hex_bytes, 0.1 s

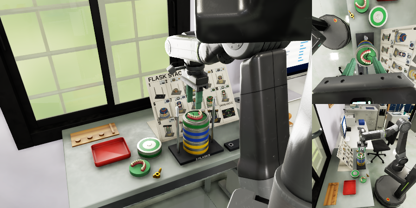R 113 445 816, -1 100 0, -39 0 92, 51. Camera 684, -3 48 88, 100 7 0

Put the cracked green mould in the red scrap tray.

7CC7E181A8017F980CC77
